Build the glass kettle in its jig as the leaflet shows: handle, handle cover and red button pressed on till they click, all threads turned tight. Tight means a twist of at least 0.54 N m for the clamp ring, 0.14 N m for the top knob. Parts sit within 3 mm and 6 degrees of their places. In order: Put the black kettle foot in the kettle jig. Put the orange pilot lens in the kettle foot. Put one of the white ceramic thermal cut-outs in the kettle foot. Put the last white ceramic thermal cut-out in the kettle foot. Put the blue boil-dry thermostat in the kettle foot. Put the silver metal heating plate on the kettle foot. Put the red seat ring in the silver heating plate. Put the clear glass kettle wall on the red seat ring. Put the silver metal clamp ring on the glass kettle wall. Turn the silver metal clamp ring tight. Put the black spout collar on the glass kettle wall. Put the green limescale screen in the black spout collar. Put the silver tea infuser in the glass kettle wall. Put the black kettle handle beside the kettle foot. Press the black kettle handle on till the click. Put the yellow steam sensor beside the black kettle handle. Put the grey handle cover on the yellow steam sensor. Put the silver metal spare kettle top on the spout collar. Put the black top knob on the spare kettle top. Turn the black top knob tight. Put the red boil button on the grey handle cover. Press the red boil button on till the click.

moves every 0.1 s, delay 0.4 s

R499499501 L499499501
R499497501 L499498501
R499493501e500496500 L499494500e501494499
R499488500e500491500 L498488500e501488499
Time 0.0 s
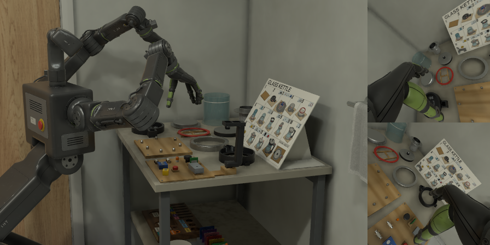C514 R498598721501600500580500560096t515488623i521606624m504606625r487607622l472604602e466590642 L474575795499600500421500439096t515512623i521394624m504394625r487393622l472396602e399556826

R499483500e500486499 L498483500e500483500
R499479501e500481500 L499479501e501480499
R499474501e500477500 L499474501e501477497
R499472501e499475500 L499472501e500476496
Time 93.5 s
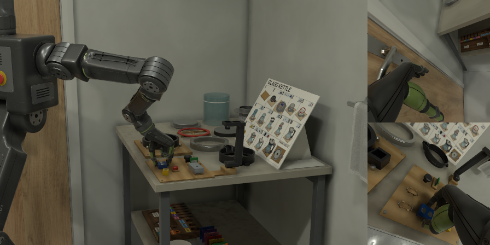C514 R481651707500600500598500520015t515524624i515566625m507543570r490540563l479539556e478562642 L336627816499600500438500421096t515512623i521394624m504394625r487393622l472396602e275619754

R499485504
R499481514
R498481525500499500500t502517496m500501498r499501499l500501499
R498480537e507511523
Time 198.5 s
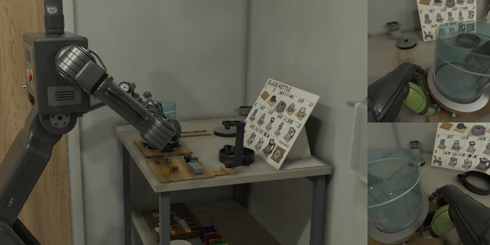C514 R482644757484582555596499529050t516502625i515590625m506544575r490540566l479539559e479607647 L470643796517582445404501471049t515496624i516408625m506456574r490460566l479461559e368622787

R458499507500514500500e470518532 L537498493501513499500t503496500
R459499513501513501500i502495501 L537498487501512500500t504496500
R467498509501509501500 L529499491500508500500t506496501
R480498499 L516500501
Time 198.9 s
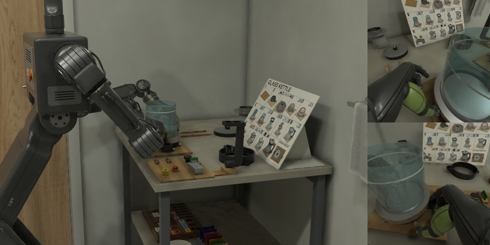C514 R469644753496582557600498509049t517504625i514592625m506544575r490540566l479539559e469616651 L484643799505582442400501492050t512498624i516410625m506456574r490460566l479461559e388616793

R506499486500495500500i501500500 L491501512501495500500
R530500476500488500500i500502500e532488459 L468499519501488500500t499501500
R545499480501485500500e541478455 L453500515501484500500t498502500
R549498491501484500500e538474464 L450499505500484500500
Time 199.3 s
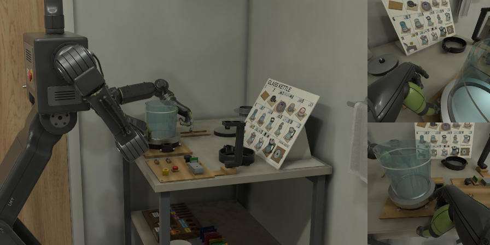C514 R455644757505582557600499493046t515504625i515587626m506544575r490540566l479539559e457622663 L497643796496581442400501507046t516494624i515411625m506456574r490460566l479461559e408608793

R548498503500484500500e532473478 L452499494500485500500
R545499511500484500500e527474490 L455499488500485500500
R529498510501489500500e517482497 L471499489500490500500
R511498504 L489499495
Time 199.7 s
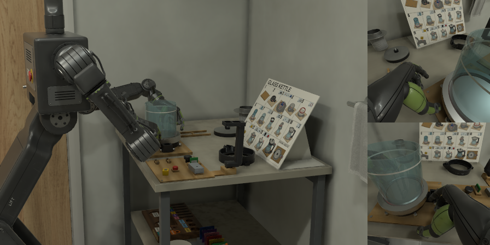C514 R467644750495582557600499510047t515504625i515589626m506544575r490540566l479539559e467618650 L484644803506582443401501490046t516495625i515411625m506456574r490460566l479461559e394613795

R501499500
L500499499
hold
L499499499500500500500
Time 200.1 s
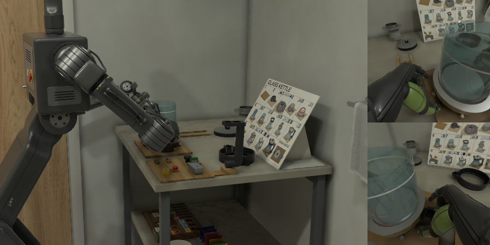C514 R483644753484582555596499528047t515504625i515589626m506544575r490540566l479539559e478608644 L469643800517582446404501472047t515496625i515411625m506456574r490460566l479461559e370620791

hold
R498500499 L500500499
hold
L500499499
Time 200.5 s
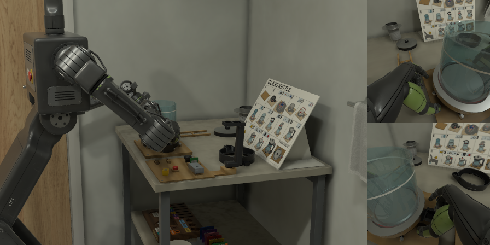C514 R483644753484582555596499528047t515504625i515589626m506544575r490540566l479539559e478608644 L469644800516582445404501472047t515496625i515411625m506456574r490460566l479461559e370620791

hold
hold
R518499504500494499500 L481499495500493500500e479505489
R536499509500487499500 L462499490500487500500e455508478
R544498516500484500500 L453499480500485500500e445507468
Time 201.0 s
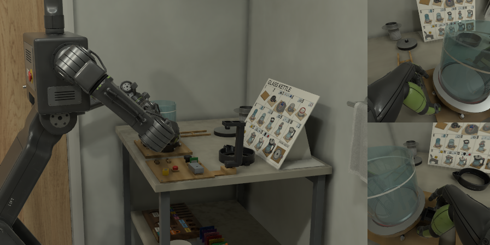C514 R482644753485582555596499528047t515504625i515589626m506544575r490540566l479539559e478608644 L469644800516582445404501472047t515496625i515411625m506456574r490460566l479461559e370620791

R542498523500484500500 L456499471500485500500e448506460
R537498534501484500500 L464500461500485500500e456507451
R527498539501485500500 L475500458500486500500
R511496527 L492498471500491500500
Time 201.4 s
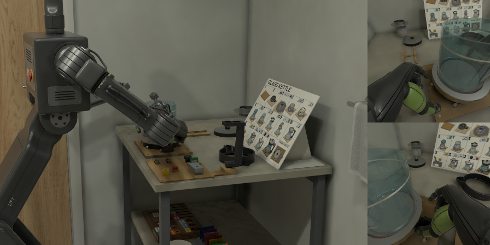C514 R492644756478582553592499539047t515504625i515589626m506544575r490540566l479539559e482603644 L459644798523582448408501461047t515496625i515411625m506456574r490460566l479461559e361621786

R494496508 L507498491
R481500488500505500500 L517500512499505500500
R475501476500511500500 L522500524499512500500i501496500
R469501474500514500500 L528500526499515500500i502493501
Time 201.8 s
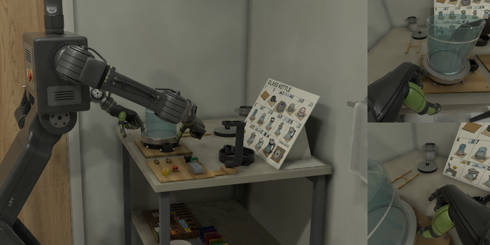C514 R505644770467582547581499558048t513503624i515589626m506544575r490540566l479539559e489590658 L446644783534582454419501442047t515496625i515411625m506456574r490460566l479461559e342624766

R466500478501514500500t507495500 L533499521500515500500i502492501
R465499484501515500500t508498500e483526488 L535499515500515500500i503494500
R461501488501515501500t512491500e482525498 L535498510500515500500
R464500490501515500500t509494500 L533498507500515500500i504497500
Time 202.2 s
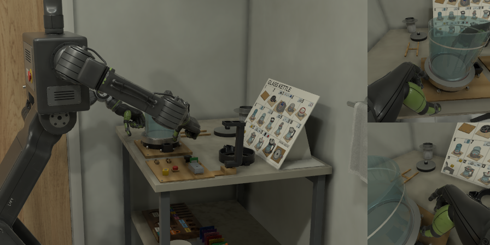C514 R498644764472583549586499551044t509507624i515589626m506544575r490540566l479539559e488593654 L453644789530582451414501449045t515496625i513415625m506456574r490460566l479461559e348624772

R467498489501515500500t509496500 L531497506500514499500i504500500
R466497488501514500500t505498500 L531497507500513499500i503501501
R464498489501514501500t498501500e479520509 L532498509500513500500i500503500
R461498494501514501500t495502500i501494500e477519517 L535498506500513500500i498503500
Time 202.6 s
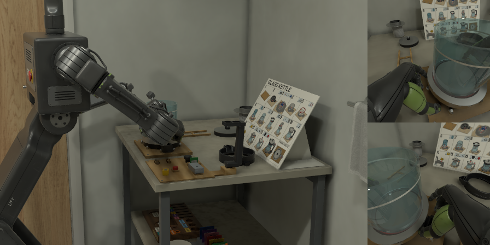C514 R485645758482582554594499533047t514504624i515589626m506544575r490540566l479539559e481604648 L467644796519582446405500467049t515496625i514407625m506456574r490460566l479461559e364622786

R459498500500514500500t495503500 L537498500500513499500t502498500
R459498508500513500500i502492500 L538498491500513499500t503498500i498501500
R460498513501512500500i503494501 L536498486500512500500t504497500i499501500
R470498507501508500500i503493501 L527498492501507500500t506496500
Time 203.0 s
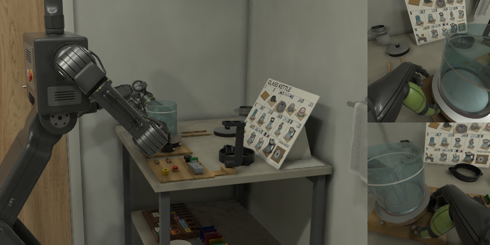C514 R471644754494582557599499513052t519502624i514594625m506544575r490540566l479539559e473613650 L481644799507582443401500487050t513497624i517409626m506456574r490460566l479461559e383617793

R483497496501502501500t499495501i504498502 L514499502501501499500t507503501i500493500
R504498484499495500500t499484499i500517499e513496484 L495499511502494499500t505515499i500484498
R519498480497489500500t500484499i500519498e528488472 L480498515504488500500t500516499
R529498483496486500500e532483469 L471499514505485500500t498511498
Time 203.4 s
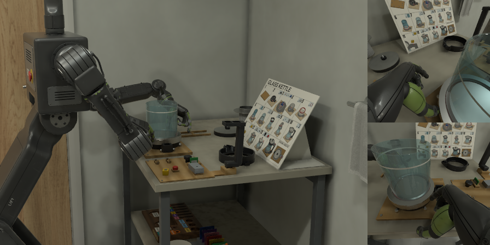C514 R455644757504582557600499495047t515504624i515589625m506544575r490540566l479539559e460621662 L496644796496582442400500506050t511498624i515410625m506456574r490460566l479461559e404609794

R531498488496486500500e530481472 L468499509505486500500
R532498493496486499500e528480477 L467499504504486501500
R533498498496486499500e526478482 L468499499504486501500
R531499502496486499500e523478488 L469499495504486501500
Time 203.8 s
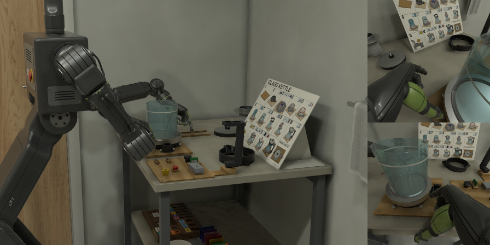C514 R459644751499584554600499504069t515489623i516603624m506544575r490540566l479539559e463620658 L493644802503584446400501496070t517511623i515396624m506456574r490460566l479461559e403610795

R530499505497486499500e520478493 L470498492504486501500e462510489
R528499508496486498500e518479499 L472499489504487502500
R525498512496486498500e516479506 L475500484504487502500
R519500521497486498500e513482516 L481501477504486502500
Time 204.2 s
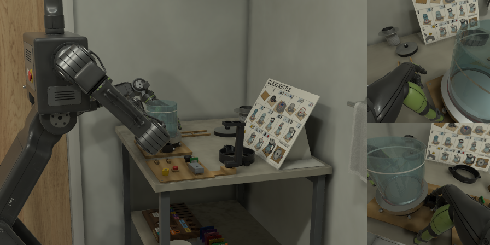C514 R472644749489587547597499525072t515487623i516605624m506544575r490540566l479539559e475611648 L479644804513587453403501475072t515513623i515395623m506456574r490460566l479461559e382616795

R512502528497487498500 L487502472504487502500
R505502519498492498500 L493501480502492501500
R501500506
hold
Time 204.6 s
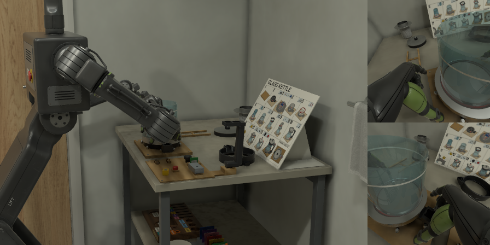C514 R484644754482590539590499544072t515487623i516605624m506544575r490540566l479539559e482602647 L468644799520590462411501455072t515513623i515395623m506456574r490460566l479461559e367620790

L500499499
Ri499500500
hold
hold
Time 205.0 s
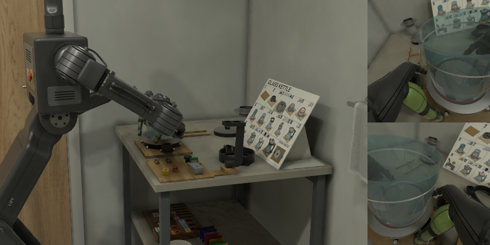C514 R486645760480592535585499553072t515487623i516606623m506544575r490540566l479539559e485598654 L466644793523591466416501446072t515513623i515395623m506456574r490460566l479461559e362624783

hold
Ri501499500
hold
hold
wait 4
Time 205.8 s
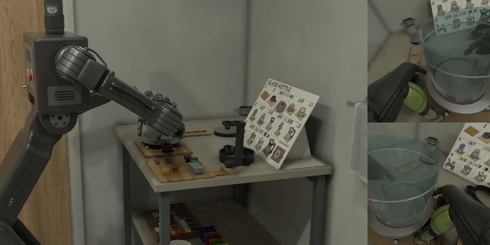C514 R486645760480591535585499553072t515488623i515606623m506544575r490540566l479539559e484598654 L466645793522591466415501447072t515513623i515395623m506456574r490460566l479461559e362624783

Ri501498501
Ri501496501
Ri501495502
Ri500493502
Ri500492502
Ri500491502
Ri501491502
Ri501491502
Ri501491503
Ri501491502
hold
Ri502492502
hold
Ri502493502
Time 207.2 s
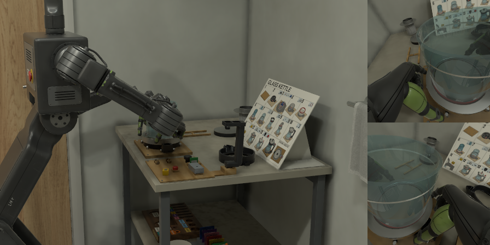C514 R487645760480592535585498552069t515488623i515600625m506544575r490540566l479539559e485598654 L466645793522591466415501447072t515513623i515395623m506456574r490460566l479461559e362624783

hold
hold
hold
Ri502495501
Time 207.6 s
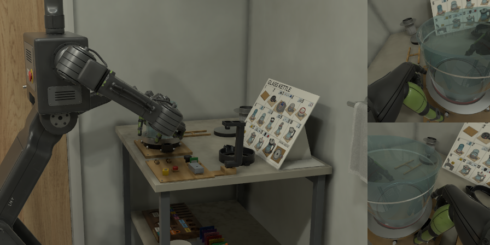C514 R487645760480592535585498552068t515488623i515598626m506544575r490540566l479539559e485598654 L466645793522591466415501447072t515513623i515395623m506456574r490460566l479461559e362624783

hold
Ri501496501
hold
Ri501497501
hold
hold
Ri501497500
Ri501498500
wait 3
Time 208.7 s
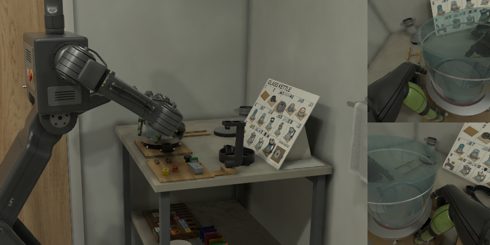C514 R486645760480592535585498552068t515487623i516598626m506544575r490540566l479539559e485598654 L466645793522591466415501447072t515513623i515395623m506456574r490460566l479461559e362624783

hold
Ri501497501
Ri501496501
hold
hold
Ri501495501
hold
hold
hold
Ri501495501
hold
hold
Ri501494501
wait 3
R497499502 L501498496501500500500
R496498505 L503497493
R494498507 L504497492
R494499507 L503498492
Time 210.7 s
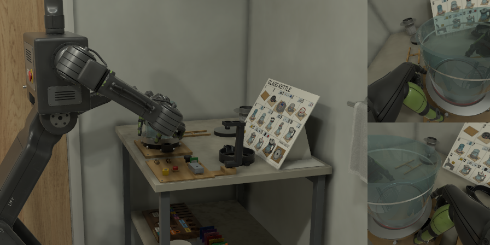C514 R486645760480592535585498552068t515487623i515597626m506544575r490540566l479539559e485598654 L466645793522591466415501447072t515513623i515395623m506456574r490460566l479461559e362624783

R493499507501498501500 L503499493
R492499506501499501500i504495502 L503499493500501500500t502498501i502500501
R490499505501503501500i506495502 L504499495499505500500t504497501
R488499503501507501500t502501501 L505499498499510500500t505496502
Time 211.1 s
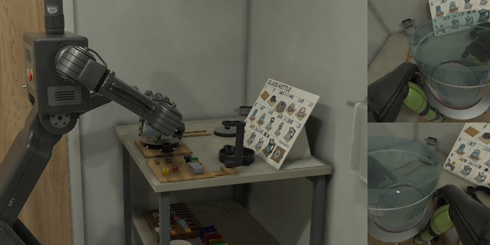C514 R486645762481592535586498552067t515487623i513596625m506544575r490540566l479539559e484599656 L467644791522592466415501447073t514514622i514394623m506456574r490460566l479461559e364624783

R487499501501510501500i507494502 L507499500499513500500t506495502i505504502
R486499501501511501500t505502501i507493502 L508499500499514499500t505493502i506505502
R487499501500510501500t506503501 L507498499499513499500t504491503
R488498502500508501500t508503502i506491503e494505510 L506498498500512500500i506504502
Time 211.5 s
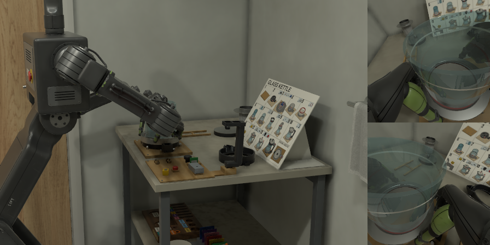C514 R485645763482592536588498547069t512487622i512597625m506544575r490540566l479539559e483600657 L468644790521592466413501450077t512516621i512391622m506456574r490460566l479461559e365624783

R490498502501505500500t510503502i505490503e496502508 Lt504490503i506505502
Rt512503502 Li505506502
Rt513503502i503490502 Lt504489503i505508503
Rt513504502 Li504510504
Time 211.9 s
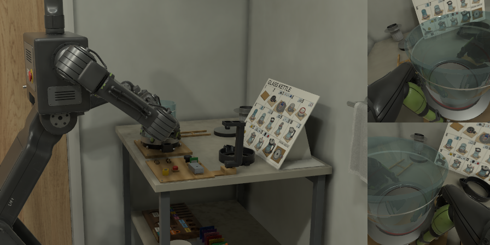C514 R483645762488592538595499532071t509487622i516601625m506544575r490540566l479539559e480604659 L471644791514592462406501466077t515516621i514392622m506456574r490460566l479461559e368621789

Rt514504502i502490502 Lt504491502i504512504
R492498504501500501500t515504502 L501498496499503499500t504493502i504515505
R491497504502504501500t515504502 L503499496499506499500t504494501i504516504
R490497504502506501500t515504502i501489503 L504499495499506499500i503516505
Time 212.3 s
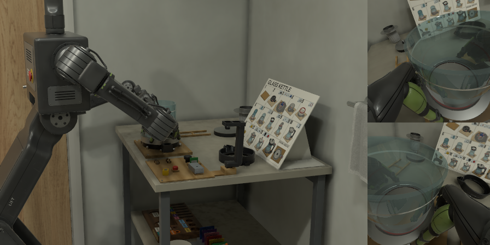C514 R482645761490592538596498529071t510487622i517602625m506544575r490540566l479539559e479604661 L471644791512592462405500469076t515515622i516392622m506456574r490460566l479461559e370620790

Rt517505502
Rt518505502 L500498495500502500500i503515504
Rt519505502
Rt520505502i501489502 L500499494
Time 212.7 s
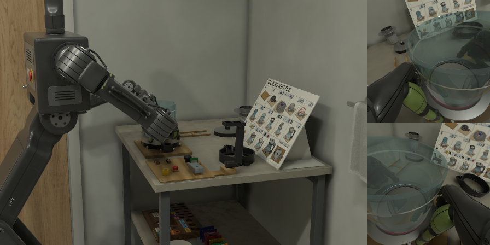C514 R482645761491592539597499526071t511487622i517602625m506544575r490540566l479539559e479604661 L472644792511592462404501474075t515515622i516394623m506456574r490460566l479461559e370619791

hold
Rt521506502
Rt521506502 Lt506494502
Rt521507502
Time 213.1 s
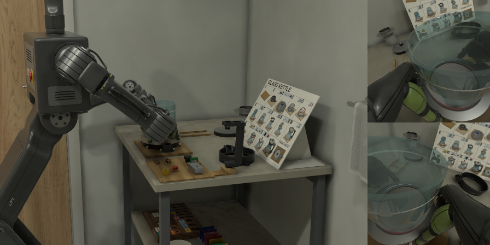C514 R481645761491592539597499524071t511487622i516602625m506544575r490540566l479539559e478605661 L472644792511592462403501475074t514514622i515394624m506456574r490460566l479461559e371619792

Rt521507502
R494497505t522507502 Lt507494502
Rt522508502
Rt523508502
Ri501489503
Lt507494502
hold
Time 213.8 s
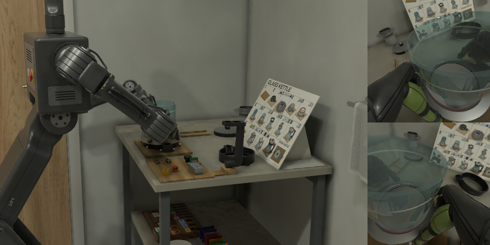C514 R481645761491592539597499525071t513487622i516602625m506544575r490540566l479539559e478605661 L473644792511592462403501475074t514515621i515395624m506456574r490460566l479461559e371619792

Rt522508501 Lt508494501
hold
Rt521509501
Rt520509502 Lt509494502
Rt518512502 Lt507495501
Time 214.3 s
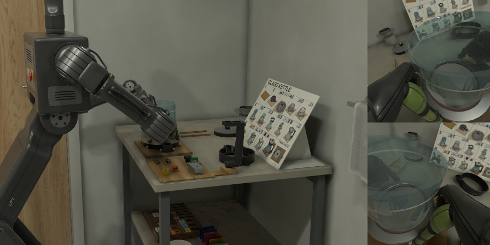C514 R481645761491592539597498525071t513487622i515602625m506544575r490540566l479539559e478605661 L473644792511592462403501475075t514515622i515395624m506456574r490460566l479461559e371619792

Rt518512503
Rt519513503 L499499494t506494501
Rt519514503
Rt517515504 Lt505495501
Lt505494502
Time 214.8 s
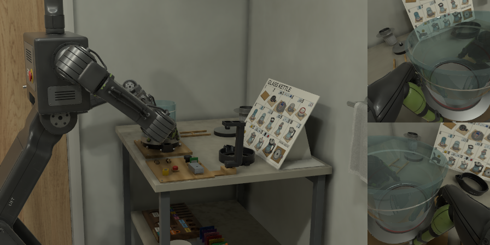C514 R481645761492592539597498525074t517484622i515603625m506544575r490540566l479539559e478605661 L472644792510592462403501475074t514514621i515394623m506456574r490460566l479461559e371619792

Rt516516504
Rt516517504
Rt515517504i503488503 Lt505494502
Rt515518504 Lt505494501
Rt514518504
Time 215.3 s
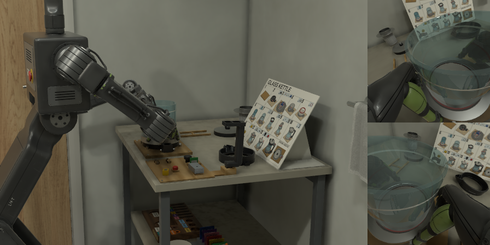C514 R481645761491592539597499525074t517484622i515603624m506544575r490540566l479539559e478605661 L472644792511592462403501475074t514514621i515394623m506456574r490460566l479461559e371619792

Rt514518504
R497497505501501500500t514519504
Rt513519504
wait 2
Rt513519504i504487503
